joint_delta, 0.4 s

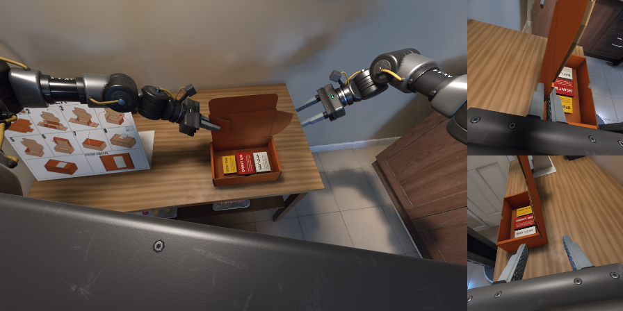R joints 80 30 -96 58 -57 50 24, 597 -163 971, -20 79 -58, 97 24 -1, 59. L joints 81 49 -110 109 -16 6 68, 510 128 966, 18 -79 -59, -97 -23 1, 6. Torso joints 802. Base. Head 8 60. Camera 115 8 1480, 49 7 -87, 14 -99 0

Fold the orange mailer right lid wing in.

R508418462390514544491500 L501499500502500498501498 B500500500 E499500
